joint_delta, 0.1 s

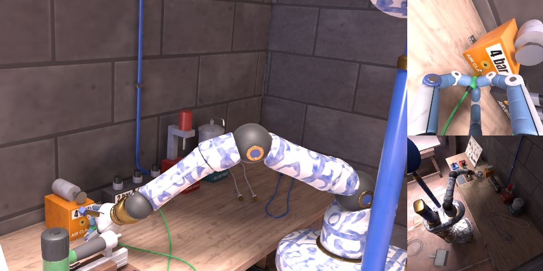R joints -56 60 -17 74 111 -29 -8, 658 404 50, 81 -3 -58, 26 -88 41, 11, tips 0 -15 132, 10 5 132, -12 9 132. Torso joints 535. Base. Camera -313 1124 693, 60 -75 -28, -77 -64 6

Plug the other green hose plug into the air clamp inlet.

R528501535470535476444489t500510493i500500500m508489491 B500500500
